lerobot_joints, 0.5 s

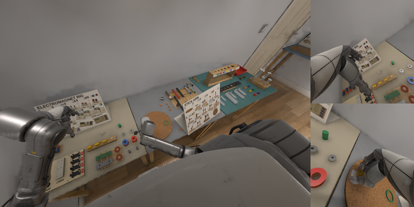R joints 2 12 -45 96 -22 -68 61, 496 -104 61, 0 1 -100, 99 -15 0, 20, tips 16 32 134, 26 68 135, 6 69 134, -11 47 60. L joints 20 30 -20 144 19 -115 43, 498 235 392, 0 0 -100, -100 0 0, 104, tips 9 10 133, 25 -112 135, 6 -113 135, -11 -113 131. Torso joints 939. Base. Head -24 52. Camera 123 -29 850, 56 -25 -79, -41 -91 0
{"right_j1.pos": 2.2, "right_j2.pos": 12.2, "right_j3.pos": -44.6, "right_j4.pos": 95.9, "right_j5.pos": -21.6, "right_j6.pos": -68.1, "right_j7.pos": 61.1, "right_grip.pos": 19, "right_thumb_x.pos": 15.6, "right_thumb_y.pos": 32.1, "right_thumb_z.pos": 133.5, "right_index_x.pos": 26.3, "right_index_y.pos": 68.4, "right_index_z.pos": 135.0, "right_middle_x.pos": 6.0, "right_middle_y.pos": 68.5, "right_middle_z.pos": 134.4, "right_ring_x.pos": -10.7, "right_ring_y.pos": 46.7, "right_ring_z.pos": 60.2, "left_j1.pos": 19.5, "left_j2.pos": 29.6, "left_j3.pos": -20.5, "left_j4.pos": 143.7, "left_j5.pos": 18.8, "left_j6.pos": -114.9, "left_j7.pos": 43.2, "left_grip.pos": 100, "left_thumb_x.pos": 8.8, "left_thumb_y.pos": 10.0, "left_thumb_z.pos": 133.1, "left_index_x.pos": 24.9, "left_index_y.pos": -112.4, "left_index_z.pos": 134.9, "left_middle_x.pos": 6.5, "left_middle_y.pos": -112.6, "left_middle_z.pos": 135.3, "left_ring_x.pos": -11.3, "left_ring_y.pos": -113.3, "left_ring_z.pos": 131.3, "t1.pos": 938.9, "forward.pos": 0.0, "left.pos": 0.0, "turn_left.pos": 0.0, "pan.pos": -24.1, "tilt.pos": 52.0}

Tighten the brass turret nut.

{"right_j1.pos": 15.5, "right_j2.pos": 34.1, "right_j3.pos": -59.1, "right_j4.pos": 101.9, "right_j5.pos": 14.1, "right_j6.pos": -45.8, "right_j7.pos": 28.1, "right_grip.pos": 26, "right_thumb_x.pos": 15.2, "right_thumb_y.pos": 28.7, "right_thumb_z.pos": 133.9, "right_index_x.pos": 25.8, "right_index_y.pos": 73.4, "right_index_z.pos": 135.1, "right_middle_x.pos": 6.0, "right_middle_y.pos": 73.1, "right_middle_z.pos": 134.6, "right_ring_x.pos": -10.7, "right_ring_y.pos": 46.8, "right_ring_z.pos": 60.3, "left_j1.pos": 19.6, "left_j2.pos": 29.7, "left_j3.pos": -20.3, "left_j4.pos": 143.6, "left_j5.pos": 19.0, "left_j6.pos": -114.9, "left_j7.pos": 43.1, "left_grip.pos": 100, "left_thumb_x.pos": 8.8, "left_thumb_y.pos": 10.0, "left_thumb_z.pos": 133.1, "left_index_x.pos": 24.9, "left_index_y.pos": -112.4, "left_index_z.pos": 134.9, "left_middle_x.pos": 6.5, "left_middle_y.pos": -112.6, "left_middle_z.pos": 135.3, "left_ring_x.pos": -11.3, "left_ring_y.pos": -113.3, "left_ring_z.pos": 131.3, "t1.pos": 938.3, "forward.pos": -0.1, "left.pos": -0.1, "turn_left.pos": 0.0, "pan.pos": -24.1, "tilt.pos": 52.0}
